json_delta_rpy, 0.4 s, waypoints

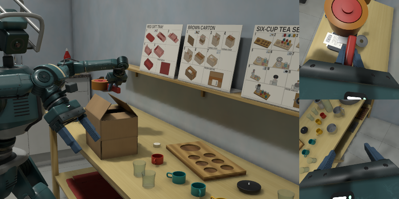R 508 -255 302, 67 -1 -74, -1 -100 0, 90. L 94 745 249, -50 37 -78, 61 79 -1, 22. Base. Camera 972 -1038 616, -33 92 -21, 94 34 1

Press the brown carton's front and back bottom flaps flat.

{"right": {"position": {"x": -0.3, "y": -1.0, "z": 0.5}, "rotation": {"roll": 0.1, "pitch": -0.3, "yaw": 0.3}}, "left": {"position": {"x": -0.1, "y": -1.1, "z": 1.3}, "rotation": {"roll": 0.2, "pitch": 0.2, "yaw": 0.0}, "grip": 0.00}, "base": {"forward": -74.2, "left": -4.3, "turn_left": 13.6}}
